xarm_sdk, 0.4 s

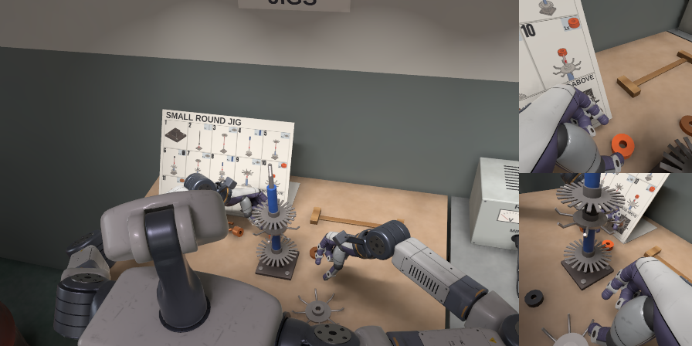R 444 -139 107, -25 39 -88, 83 55 1, 21, tips 15 22 124, 15 72 125, 6 44 74, -10 40 66, -21 40 59. L 626 66 55, -18 -59 -79, -96 29 0, 25, tips 15 -19 124, 15 -75 126, 6 -43 74, -10 -40 66, -21 -39 59. Base. Camera -361 -301 1075, 73 27 -63, 29 -95 -8
right.set_servo_cartesian([444.1, -138.6, 107.1, 179.5, -27.9, 124.0])
right.set_gripper_position(184)
right.move_thumb(15.2, 22.0, 124.0)
right.move_index(15.2, 71.8, 125.1)
right.move_middle(6.4, 43.7, 74.0)
right.move_ring(-9.9, 40.3, 65.9)
right.move_little(-21.1, 39.6, 59.0)
left.set_servo_cartesian([625.7, 66.0, 55.4, -179.8, -38.2, -106.8])
left.set_gripper_position(225)
left.move_thumb(14.9, -18.7, 124.4)
left.move_index(14.7, -75.2, 125.6)
left.move_middle(6.2, -43.1, 73.9)
left.move_ring(-9.9, -40.4, 66.1)
left.move_little(-21.1, -39.2, 59.2)
base.move(0.0, 0.0, 0.0)

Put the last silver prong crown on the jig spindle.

right.set_servo_cartesian([401.8, -154.8, 59.6, 179.9, -28.3, 123.3])
right.move_thumb(15.3, 21.7, 124.0)
right.move_index(15.1, 71.9, 125.1)
right.move_middle(6.3, 43.9, 74.1)
right.move_ring(-10.0, 40.1, 65.8)
right.move_little(-21.1, 38.6, 60.0)
left.set_servo_cartesian([625.8, 66.1, 55.4, -179.8, -38.2, -106.8])
left.move_thumb(15.0, -18.8, 124.4)
left.move_index(14.7, -74.9, 125.5)
left.move_middle(6.6, -43.4, 73.9)
left.move_little(-21.6, -39.2, 59.3)
base.move(0.0, -0.2, 0.0)
